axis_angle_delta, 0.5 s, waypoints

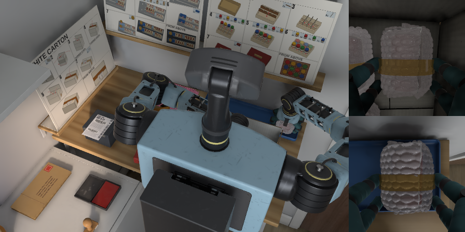R 600 -140 905, 34 0 -94, -1 -100 0, 66, tips 19 -40 131, 19 42 132, -19 42 131, -19 -42 131. L 291 -48 915, -7 -23 -97, -100 -3 7, 65, tips 18 40 131, 19 -41 131, -19 -43 131, -19 41 131. Base. Camera -452 -136 1993, 61 29 -74, 42 -91 -1

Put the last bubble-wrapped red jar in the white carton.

right position: 0.0 0.0 0.0; gripper: 4.6; thumb: 0.0 3.8 -1.2; index: 0.0 -5.5 -2.3; middle: 0.0 -5.6 -2.3; ring: 0.0 5.5 -2.2
left position: 0.1 0.0 -0.1; rotation: 0.97 0.24 -0.06 0.2; gripper: 7.7; thumb: 0.0 0.7 0.0; index: 0.0 -0.5 0.0; middle: 0.0 -0.9 -0.1; ring: 0.0 0.5 0.0
base: 0.0 0.0 0.0
